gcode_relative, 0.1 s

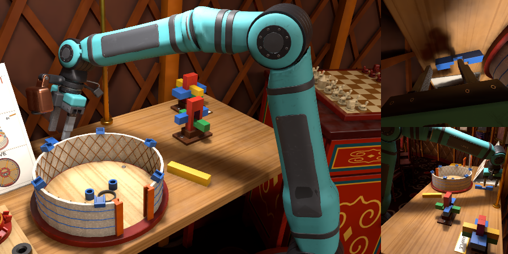R 791 184 48, 7 35 -93, -98 18 0, 60. Camera -9 819 611, 44 -76 -48, -84 -53 7

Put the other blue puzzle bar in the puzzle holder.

G91 G1 X-0.4 Y1.3 Z-4.5
